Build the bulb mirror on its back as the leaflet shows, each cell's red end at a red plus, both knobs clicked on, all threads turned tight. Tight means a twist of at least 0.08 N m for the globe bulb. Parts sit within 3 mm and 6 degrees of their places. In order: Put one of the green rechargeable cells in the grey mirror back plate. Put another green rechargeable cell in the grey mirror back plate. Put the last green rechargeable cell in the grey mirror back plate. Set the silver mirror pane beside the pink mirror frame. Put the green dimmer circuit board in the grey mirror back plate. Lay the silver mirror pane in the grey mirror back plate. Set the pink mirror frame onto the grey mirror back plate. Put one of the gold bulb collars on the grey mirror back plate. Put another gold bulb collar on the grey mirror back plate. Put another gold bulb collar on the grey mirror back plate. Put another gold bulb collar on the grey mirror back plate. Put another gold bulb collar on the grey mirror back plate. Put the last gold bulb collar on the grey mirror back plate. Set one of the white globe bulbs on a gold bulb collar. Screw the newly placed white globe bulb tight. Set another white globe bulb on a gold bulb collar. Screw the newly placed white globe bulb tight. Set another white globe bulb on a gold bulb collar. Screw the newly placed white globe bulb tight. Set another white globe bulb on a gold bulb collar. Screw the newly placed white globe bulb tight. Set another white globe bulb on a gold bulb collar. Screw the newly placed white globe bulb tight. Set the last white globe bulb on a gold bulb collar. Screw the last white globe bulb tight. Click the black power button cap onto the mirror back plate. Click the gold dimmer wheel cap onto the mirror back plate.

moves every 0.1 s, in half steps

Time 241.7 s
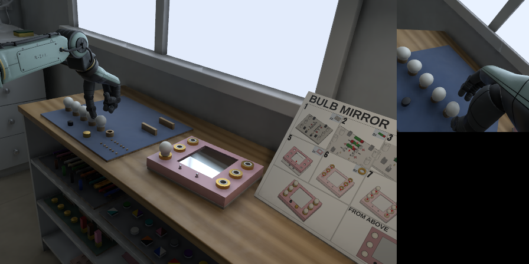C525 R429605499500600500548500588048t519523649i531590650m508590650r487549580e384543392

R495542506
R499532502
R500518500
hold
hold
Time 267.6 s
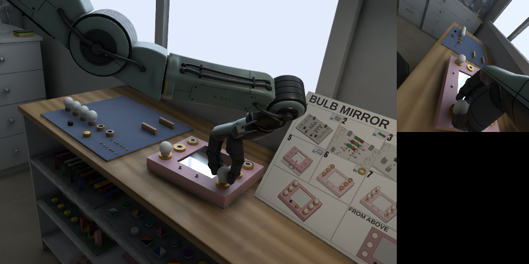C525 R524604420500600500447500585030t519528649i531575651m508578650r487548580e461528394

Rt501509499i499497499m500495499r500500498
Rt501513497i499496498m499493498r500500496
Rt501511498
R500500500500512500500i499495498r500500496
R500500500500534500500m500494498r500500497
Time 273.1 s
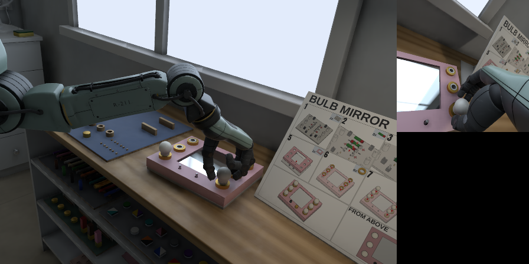C525 R524605420500600499593500536041t520526649i531586650m509586650r487548579e412559395

R500500500502442501500
R501498498503438500500
R500500500503436500500
R500500500500434500500
R500500500500430500500
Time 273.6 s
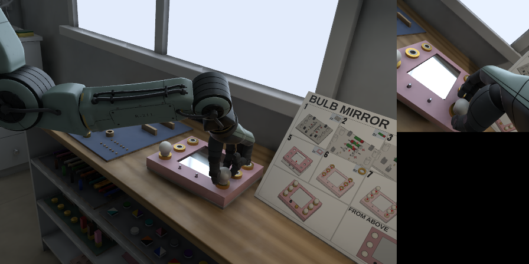C525 R524605420501600500555500584041t520526649i531586650m509586650r487548579e424555392

R503498500502426501500
R501498498500422503500
R500498500500424503500
R500498500500426503500
R500498500499430502500
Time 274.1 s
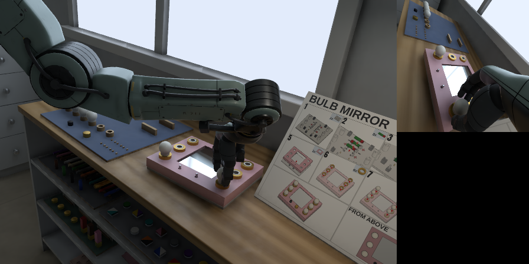C525 R524605420501600500485500599041t520526649i531586650m509586650r487548579e446542391

R500498500500438500500
R499498502500442500500
R499498502499450502500
R500498500499472502500
hold
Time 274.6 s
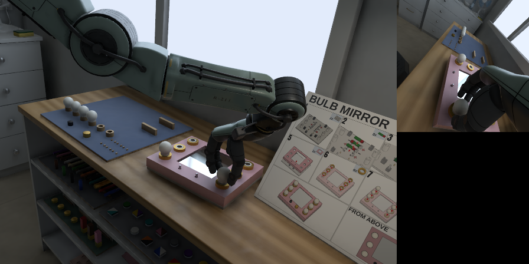C525 R524605420500600501446500584041t520526649i531586650m509586650r487548579e461528394

hold
Rt500502500i500498500m499497500
Rt500505500i500496500m499495500
Ri500496500m500495500
Rt499504500i500496500m500495500
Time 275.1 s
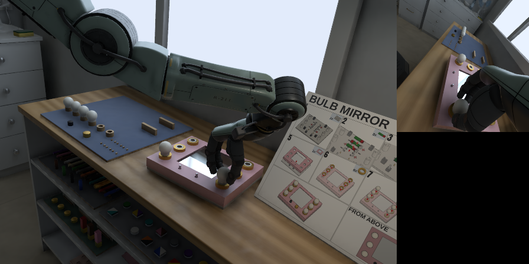C525 R524605420500600500447500585033t520530649i531582650m508581650r487548579e461528394

Rt499499500i500496500m500495500
Ri500496500m500495500
Ri500496500m500495500
Ri500496500m500500499
Ri500496500
Rt500502500i499500500m500498499
Rt501508499i499498499m500495499r500500499
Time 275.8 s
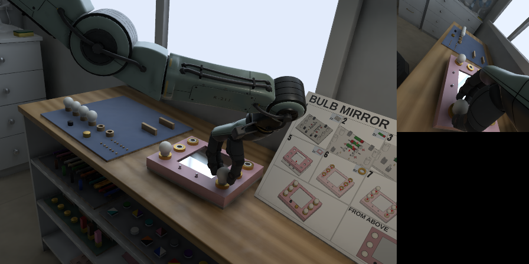C525 R524605420500600500447500585030t519529649i531577650m508577650r487548579e461528394

Rt501511498i499496499m500493499r500500496
R500500500500508500500
R500500500500530500500t500510498i499495499m500493498r500500496
R500500500500548500500r500500497
R500500500500556500500r500500497
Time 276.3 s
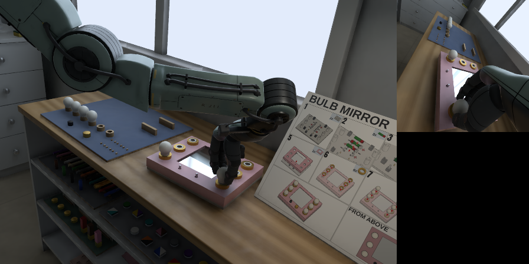C525 R524605421500600500471500596027t519530649i530576650m508576650r487549574e455535392

R500500497500564500500t501512497i499495498r500501497
R500500497500570500500t501514497i499494498m499492497r500501497
R498500499500574500500r500501497
R498500499501578498500r500501497
R498500499500578497500
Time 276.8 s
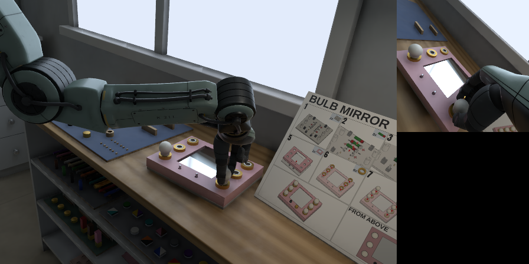C525 R524605420500600501540499592026t519531648i530576650m508576650r487550569e434550391

R498498499498574499500
R498498499500570500500r500502499
R498498499500568500500
R497498500498564499500
R497498500498560499500
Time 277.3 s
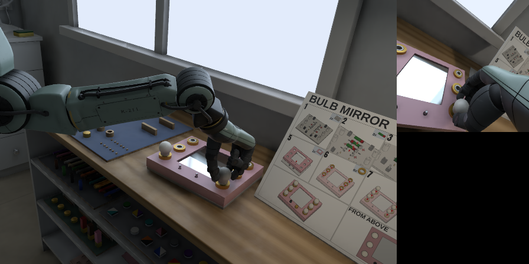C525 R524605420500600501587500549026t519531648i530577650m508577650r486552568e416558394

R497498500498558499500
R497498500498558499500
R497498500500558500500
R497498500499558502500
R497498500497558500500
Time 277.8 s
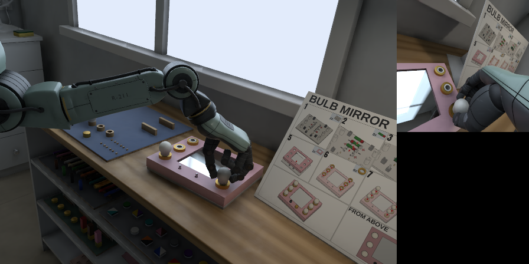C525 R524605420500600501600500494026t519532649i530577650m508577650r486552568e411560397

R499498502497558500500t501512497i499493498m500490496
R497498500499560502500
R497498500499562502500
R499498502499564502500
R497498503499568502500
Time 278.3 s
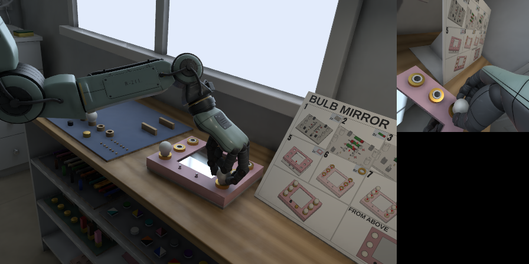C525 R524605420501600501579500438026t519531648i530577650m508576650r486552568e416558403

R497498503499574502500
R497498503499578502500
R497496503497578503500t500510498i500494499m500492497
R497498503497552503500t500504499i500498499m500497499
Rt500499500i499500500m499500500
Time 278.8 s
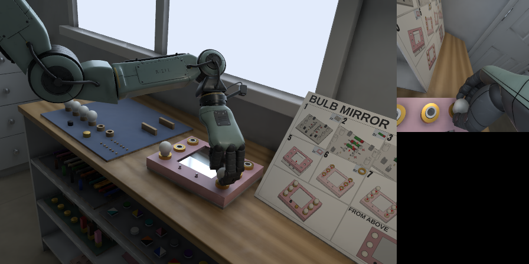C525 R524605420501600500530500405027t519531649i531577650m508577650r486552568e431549413

R497498503500502503500i499501500m500501500
Rt500499500i500501500
Rt500499500m500500499
Rt500497500i500501500m500501500
R500500500500500500500t500497500i499503500m500503500
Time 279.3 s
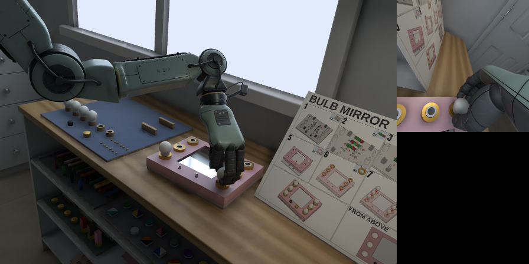C525 R524605420500600500530500405033t519529649i531580650m508580650r486552568e432549413

R500500500t500498500m500502500
Rt500497500i500505499m500506499r500498504
Rt500499500i500503500r500499506
Rm500503500r500499506
R500500500500488500500i500501500r500499506
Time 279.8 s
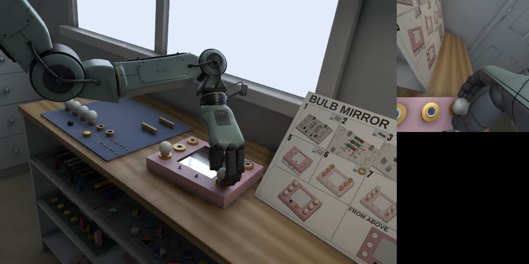C525 R524605420500600501531500405040t519526648i530585650m508586650r487551574e432549413

R500500500500456500500r500498505
R498500499500428500500r500498505
R498498499500422500500
R497498500501426498500
R500500500501430498500
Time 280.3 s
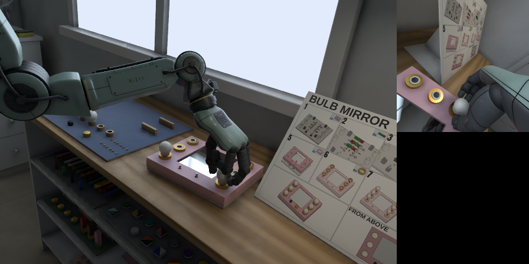C525 R524605420499600500582501443040t519526648i530586650m508586650r487548580e418557405

R500502500501434498500
R500500500501436498500
R498500499501438498500
R498500499501442498500
R500500500501442498500
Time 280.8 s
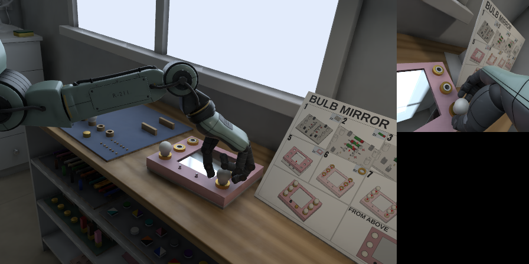C525 R524605420499600500600501500040t519526648i530586650m508586650r487548580e411560398

R500500500501442498500
R500500500501442498500
R500500500503442500500
R500500500502442501500
R501500498502440501500
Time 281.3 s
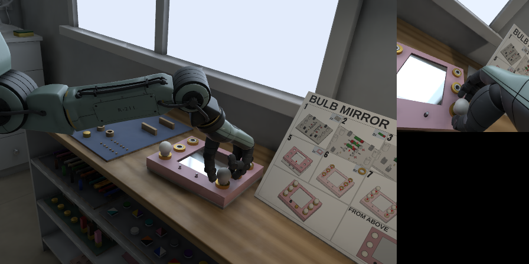C525 R524605420500600500584500554040t519526648i530586650m508586650r487548580e415559394

R500500500502438501500
R500500500502434501500
R500498500502430501500
R500498500500426500500
R501500498500424500500
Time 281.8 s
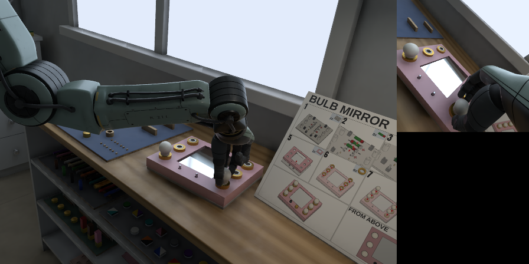C525 R524605420501600500532500595040t519526648i530586650m508586650r487548580e430552391

R501500498500424503500
R500498500500426503500
R500498500500428503500
R500498500499436502500
R499496502499442502500
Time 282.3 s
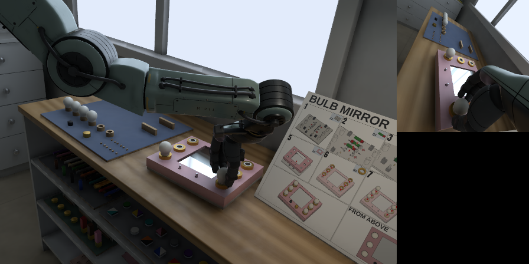C525 R524606420501600500466500594040t519526648i530586650m508586650r487548580e452537392

R499498502499446502500
R500498500500464500500
hold
hold
Rt500501500m500499500
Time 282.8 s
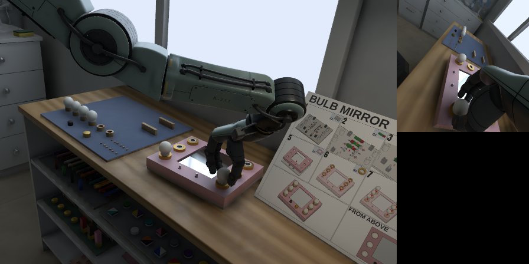C525 R524605420501600501447500585040t519526648i530586650m508586650r487548580e461528394

Rt500504500i500497500m500495500
Rt500505500i500496500
Rm500495500
Rt500499500i500496500m500495500
Ri500496500m500495500
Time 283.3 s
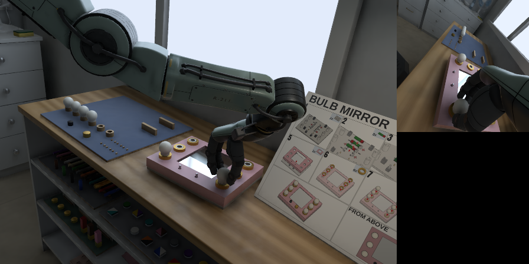C525 R524605420500600501447500585031t519529649i530581650m508578650r487548580e461528394

Ri500496500m500495500
Ri500496500m500500499
Ri500496500
Ri500499500
Rt500505499m500496499r500500499
Rt501510498i500497499m500494499r500500497
Rr500500496
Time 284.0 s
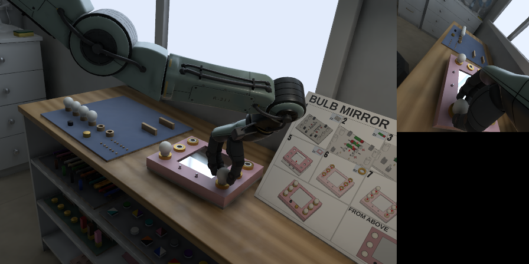C525 R524605420500600501447500585028t519530648i531577650m508577649r487548578e461528394

R500498500500518500500t501509499i499496499m500495499
R500500500500542500500i499496499r500500497
R498500499500554500500t501510498i499495499m500494498r500500497
R498500499500560500500t500511498i499494499m500493498r500500497
R498500499500566500500t501513497i499493498m500492497r500501497
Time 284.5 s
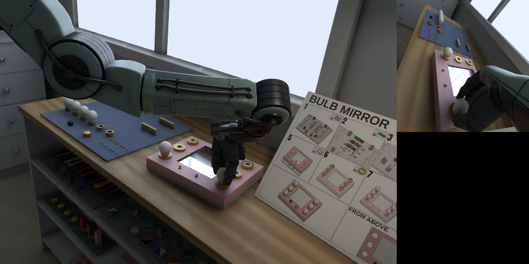C525 R524605420500600500483500598027t519531648i530577650m508576650r487548573e449540391

R498500499500572500500r500501497
R498500499500576500500m500492497r500501497
R498500499500578500500r500501497
R497500500501576498500t502513497
R497500500501572498500
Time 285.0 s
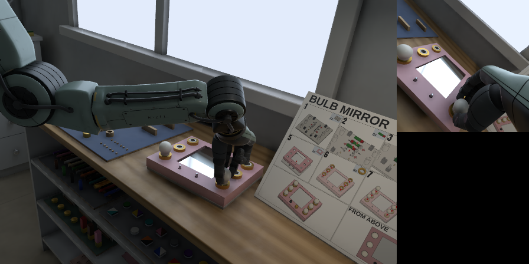C525 R524605420500600501552500585026t519531648i530577650m508576650r487550569e427554391

R497498500500568500500r500502499
R497498500498566499500
R497500500498564499500
R497498500498560499500
R496498502500558500500
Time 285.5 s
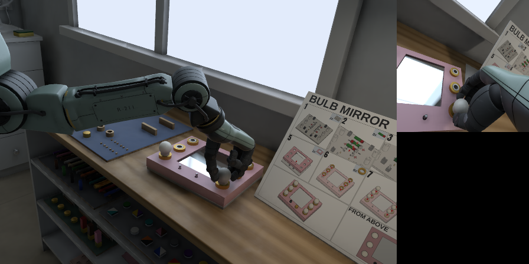C525 R524605420500600501592500538026t519531648i531577650m508576650r487552568e413559395

R496498502500558500500
R496498502497558500500
R497498503497556500500
R497498503500558500500t503513497m499490496
R497498503500560500500
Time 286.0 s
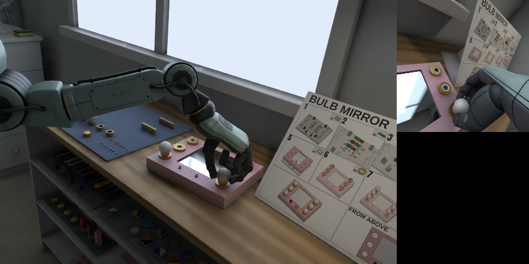C525 R524605420500600501598500483026t519531648i531577650m508576650r487552568e411560399

R497498503499560502500
R497498503499562502500
R497498503499568502500
R499498504499572502500
R499498504499574502500
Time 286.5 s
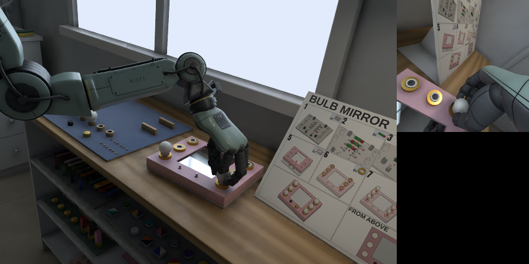C525 R524606420501600501569501428026t520531648i530577650m508576650r487552568e420556406

R499496504497578503500
R500496503497568503500t501507499i500496499m500494498
R500498503499536502500t500501500i500499500m500499500
Rt500499500i500501500m500501500
hold
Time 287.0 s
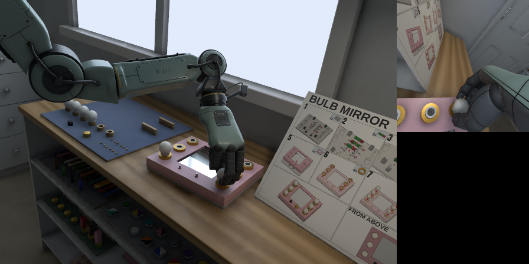C525 R524605420501600501529500404029t520530649i531578650m508577650r487552568e432549413

R500500503t500499500i500501500m500500499
Ri500501500m500500499
Rt500497500i500503500m500503500
Rt501500500i499501500m500501500
Rt500497500i499503500m500503500
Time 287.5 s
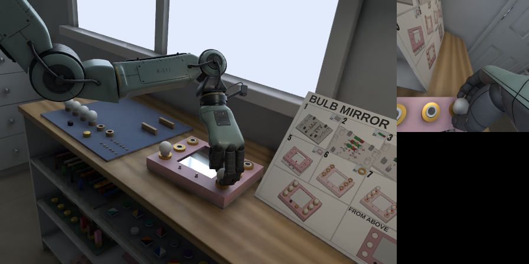C525 R524605420500600500530500405034t520528649i530582650m508580650r487552568e432549413

Ri500504500m500506500r500498505
Rt499498500r500497508
Rr500497508
Rm500501500r500499506
R500500500500498500500r500499504
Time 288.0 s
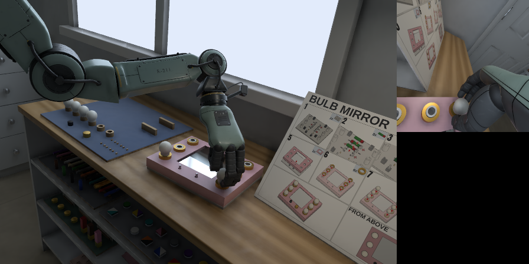C525 R524605420500600500530500405040t519526649i531585650m508586650r487549577e432549413

R500500500500472500500r500500503
R500500500500438500500
R497500497500424500500
R497500500501424498500
R499500502501426498500
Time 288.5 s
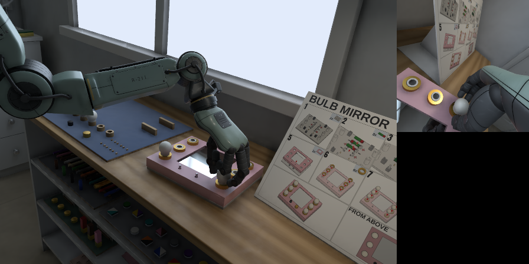C525 R524605420499600500579501438041t519526649i531585650m508586650r487549579e420556406

R500500500500432497500
R500500497500436497500
R498502499501438498500
R498500499503440500500
R500500500501442498500
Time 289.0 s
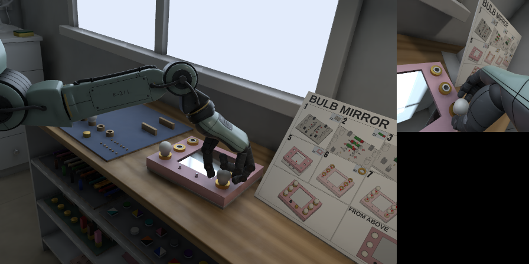C525 R524605420500600500600500494041t519526649i531585650m508586650r487549579e411560398

R500502500501444498500
R500500500502442501500
R500498500502442501500
R500500500501442498500
R498500499501440498500
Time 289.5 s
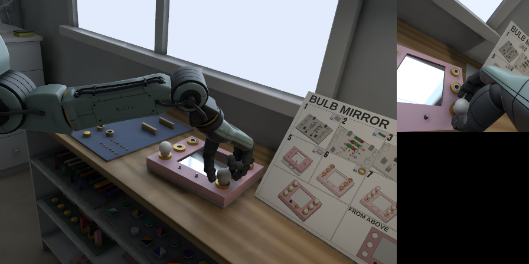C525 R524606420501600500587500548041t519526649i531585650m508586650r487549579e414559395

R500498500502440501500
R500500500502438501500
R501500498502434501500
R500500500502430501500
R500500500502426501500
